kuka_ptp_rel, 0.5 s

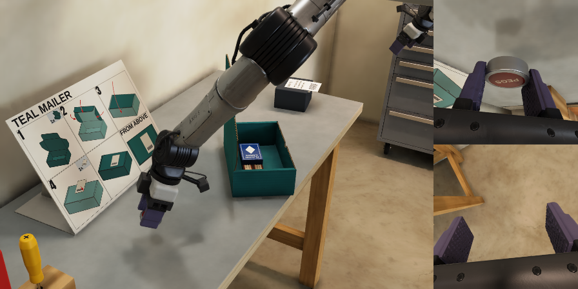R joints -33 3 61 106 49 -68 137, 102 -584 151, 47 -14 -87, -27 -96 1, 94. L joints 22 68 -72 72 43 -29 -102, 367 631 79, 28 26 -92, -67 74 0, 48. Torso joints 636. Base. Camera -205 1327 778, 43 -75 -50, -86 -50 1

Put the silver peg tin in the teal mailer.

R: PTP_REL {A1 0.03, A2 -0.07, A3 -0.06, A4 0.04, A5 -0.06, A6 0.02, A7 0.03}
L: PTP_REL {A1 -10.88, A2 7.70, A3 3.88, A4 21.81, A5 -17.69, A6 -11.18, A7 30.47}
L: GRIP(37.9)
